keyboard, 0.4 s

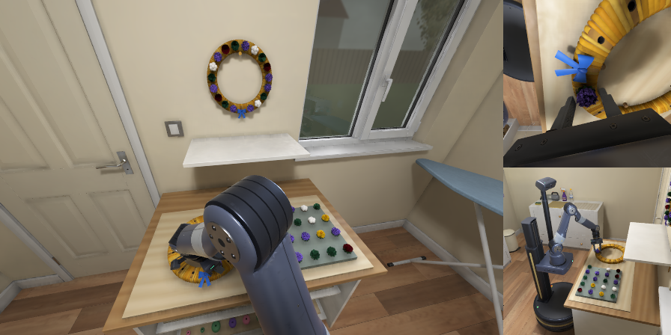R -129 625 361, 26 94 22, -65 0 76, 47. Base. Head -10 30. Camera 691, 0 50 87, 100 0 0

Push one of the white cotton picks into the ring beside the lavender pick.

> d20 r44 w18 q4 z7
